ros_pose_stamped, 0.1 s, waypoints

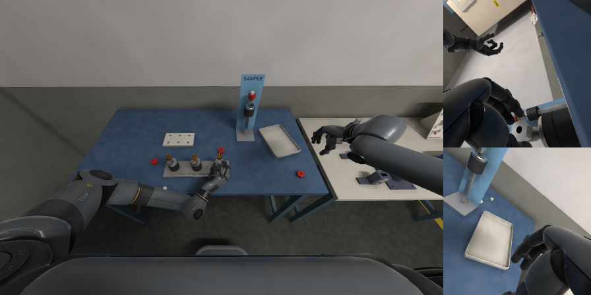R 501 -400 223, 0 1 -100, 100 0 0, 43, tips 16 17 123, 26 77 124, 6 76 124, -13 40 67. L 490 12 90, 100 1 0, -1 93 -38, 36, tips 17 -21 123, 26 -73 125, 6 -73 124, -13 -40 66. Base. Head 0 52. Camera 126 0 696, 62 0 -79, 0 -100 0
right_pose: {position: {x: 0.5012, y: -0.4003, z: 0.2228}, orientation: {x: -0.709, y: -0.706, z: -0.001, w: 0.003}}
right_gripper: {position: 0.0426}
right_thumb: {thumb_x: 0.0165, thumb_y: 0.0173, thumb_z: 0.1234}
right_index: {index_x: 0.0263, index_y: 0.0766, index_z: 0.1243}
right_middle: {middle_x: 0.0056, middle_y: 0.0762, middle_z: 0.1244}
right_ring: {ring_x: -0.0131, ring_y: 0.0401, ring_z: 0.0667}
left_pose: {position: {x: 0.4904, y: 0.0123, z: 0.0899}, orientation: {x: -0.139, y: 0.692, z: -0.134, w: 0.696}}
left_gripper: {position: 0.0356}
left_thumb: {thumb_x: 0.0165, thumb_y: -0.0210, thumb_z: 0.1233}
left_index: {index_x: 0.0259, index_y: -0.0734, index_z: 0.1251}
left_middle: {middle_x: 0.0056, middle_y: -0.0727, middle_z: 0.1243}
left_ring: {ring_x: -0.0131, ring_y: -0.0401, ring_z: 0.0662}
base: {forward: 0.0000, left: 0.0000, turn_left: 0.000}
head: {pan: 0.000, tilt: 0.907}

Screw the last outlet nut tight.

right_pose: {position: {x: 0.5007, y: -0.4005, z: 0.2224}, orientation: {x: -0.704, y: -0.710, z: -0.004, w: 0.004}}
right_gripper: {position: 0.0437}
right_thumb: {thumb_x: 0.0168, thumb_y: 0.0167, thumb_z: 0.1236}
right_index: {index_x: 0.0262, index_y: 0.0766, index_z: 0.1242}
right_ring: {ring_x: -0.0132, ring_y: 0.0401, ring_z: 0.0662}
left_pose: {position: {x: 0.4896, y: 0.0121, z: 0.0901}, orientation: {x: -0.147, y: 0.688, z: -0.146, w: 0.696}}
left_gripper: {position: 0.0349}
left_thumb: {thumb_x: 0.0166, thumb_y: -0.0215, thumb_z: 0.1233}
left_index: {index_x: 0.0255, index_y: -0.0734, index_z: 0.1250}
left_middle: {middle_x: 0.0056, middle_y: -0.0720, middle_z: 0.1243}
left_ring: {ring_x: -0.0132, ring_y: -0.0404, ring_z: 0.0661}
base: {forward: 0.0000, left: 0.0001, turn_left: -0.001}
head: {pan: -0.007, tilt: 0.907}
